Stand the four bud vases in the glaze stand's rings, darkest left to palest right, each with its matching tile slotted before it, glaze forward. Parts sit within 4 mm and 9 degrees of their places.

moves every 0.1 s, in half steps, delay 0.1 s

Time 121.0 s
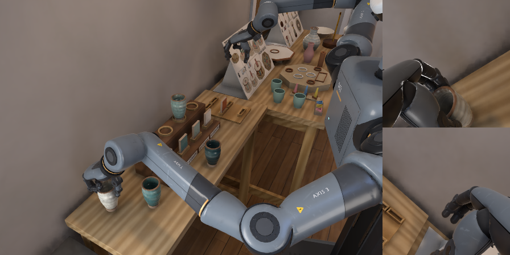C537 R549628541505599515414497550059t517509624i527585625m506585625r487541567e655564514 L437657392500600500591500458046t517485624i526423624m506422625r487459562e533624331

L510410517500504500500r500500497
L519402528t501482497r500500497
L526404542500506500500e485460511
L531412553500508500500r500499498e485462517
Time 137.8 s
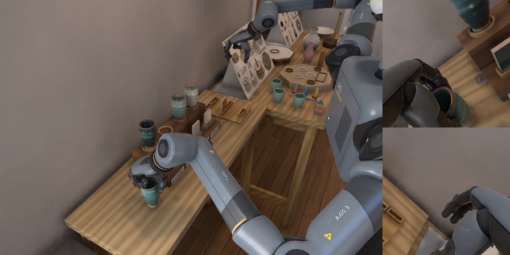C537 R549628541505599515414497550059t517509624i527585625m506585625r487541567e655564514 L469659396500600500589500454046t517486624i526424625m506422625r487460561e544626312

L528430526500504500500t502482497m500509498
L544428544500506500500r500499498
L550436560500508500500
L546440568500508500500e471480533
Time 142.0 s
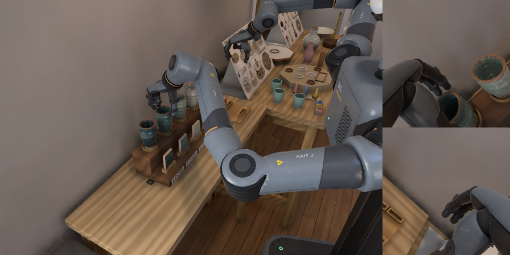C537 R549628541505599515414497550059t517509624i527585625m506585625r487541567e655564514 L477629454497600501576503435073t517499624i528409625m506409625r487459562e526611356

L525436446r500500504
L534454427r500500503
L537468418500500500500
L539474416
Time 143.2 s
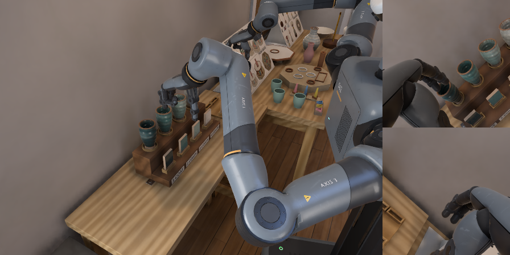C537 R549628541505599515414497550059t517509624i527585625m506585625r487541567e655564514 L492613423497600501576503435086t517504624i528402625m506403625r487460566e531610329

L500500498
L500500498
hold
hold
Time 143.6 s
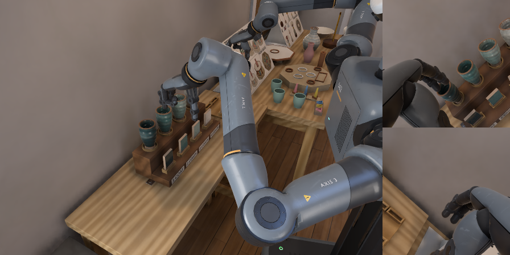C537 R549628541505599515414497550059t517509624i527585625m506585625r487541567e655564514 L492613423497600501576503435086t517504624i528402625m506403625r487460566e531610329

hold
hold
hold
hold
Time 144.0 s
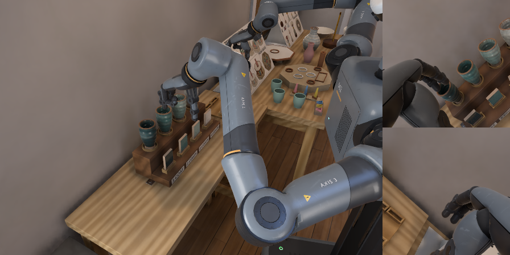C537 R549628541505599515414497550059t517509624i527585625m506585625r487541567e655564514 L492613423497600501576503435086t517504624i528402625m506403625r487460566e531610329

hold
hold
hold
hold
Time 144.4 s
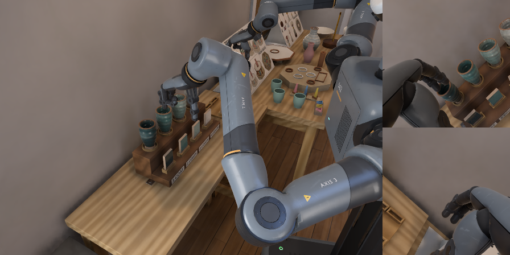C537 R549628541505599515414497550059t517509624i527585625m506585625r487541567e655564514 L492613423497600501576503435086t517504624i528402625m506403625r487460566e531610329

done
